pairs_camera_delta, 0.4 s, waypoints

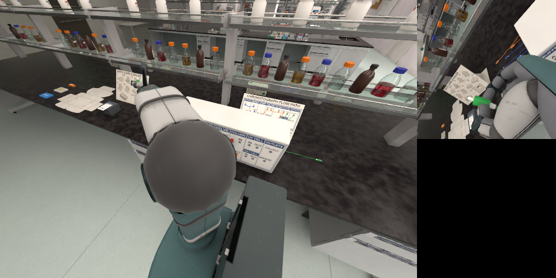R -308 -237 600, -86 -40 32, 40 -13 91, 1, tips 18 35 106, 20 57 108, 6 46 63. Base. Head -66 46. Camera 1595, 0 -70 -72

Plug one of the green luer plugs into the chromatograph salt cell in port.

position x=+1 y=+0 z=-1 grip=-1 thumb thumb_x=+1 thumb_y=+8 thumb_z=-4 index index_x=+1 index_y=-7 index_z=-4 middle middle_x=+0 middle_y=+0 middle_z=-1 | base forward=-58 left=+0 turn_left=+0.2 | head pan=+0.2 tilt=+0.0
